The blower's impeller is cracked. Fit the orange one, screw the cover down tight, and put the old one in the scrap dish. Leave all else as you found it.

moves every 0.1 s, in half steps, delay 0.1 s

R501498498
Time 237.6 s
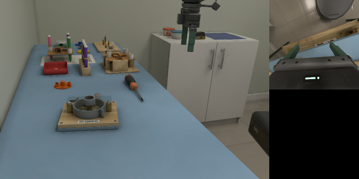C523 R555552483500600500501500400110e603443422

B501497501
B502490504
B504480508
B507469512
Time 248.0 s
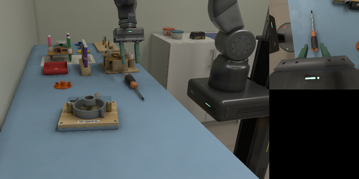C523 R501570477512591460404500472045e554448485

R503512503485500496500
hold
hold
hold
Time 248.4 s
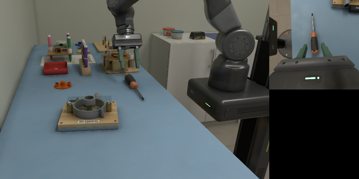C523 R501572478514586452404500472050e550450487

hold
R503516500
R503534500
R503544500
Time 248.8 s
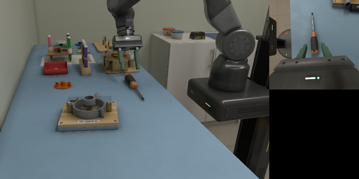C523 R501576478514587452404500472050e547451487

R501546498
R501540498
R503532500
R503518500
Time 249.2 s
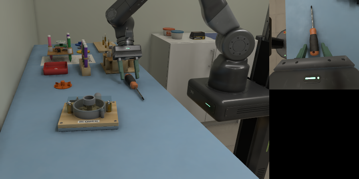C523 R501586478515587452404500472050e541456488

hold
hold
R503500500500500500492
hold
hold
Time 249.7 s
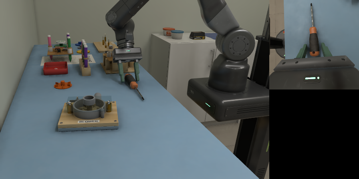C523 R502586478515587452404500472050e540456488

hold
hold
R500498500500500500492
hold
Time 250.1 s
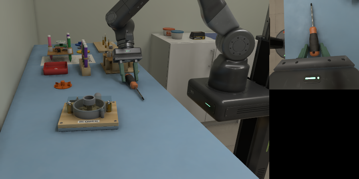C523 R501586478515586452404500472034e540456488

R503498500502500501492
hold
hold
hold
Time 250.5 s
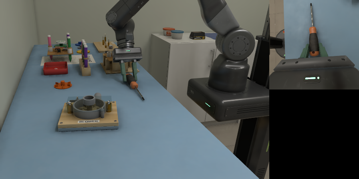C523 R501586478514587452404500472033e540456488

hold
R500498500
R502486501506500502500
R500472503512500504500
R501450506522500508500
R501430508534500509500
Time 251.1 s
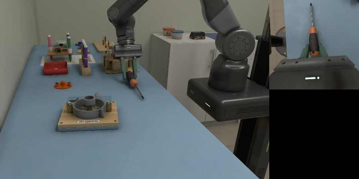C523 R501580479511591461404500472033e548451485

R501418506544500513500
R502418501550500515500
R502422494554500516500
R504426488556500517500
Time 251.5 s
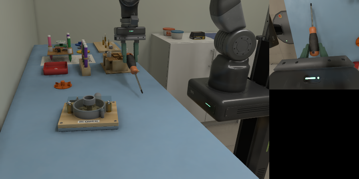C523 R501563479501600497404500472033e569442477

R507434482554500516500
R506442477554500516500
R508448471554502516500
R509452466553502517500
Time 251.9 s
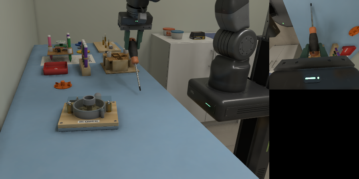C523 R503548473488590543404500472033e579440472

R512460463554500516500
R512468460554500516500
R513478456554500516500
R514486455554500516500
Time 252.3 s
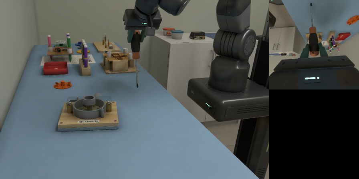C523 R505542465479567572404500472033e575443460

R512496460545500514500
R510508469535500511500
R508522484523500506500
R505532491
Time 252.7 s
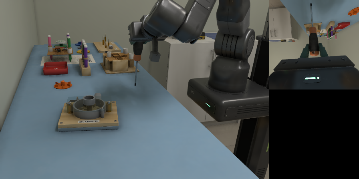C523 R507545457474541587404500471033e568450444

R504524498494502498500
R502512501479502494500
R502508504468500492500
R502508501463500488500
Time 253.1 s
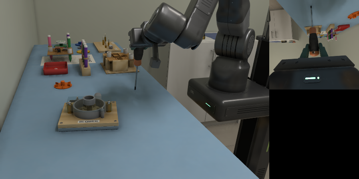C523 R507547456475551582404499472033e569449447

R502508501462500487500
R502508501462500487500
R503508503462500487500
R502508501462500487500
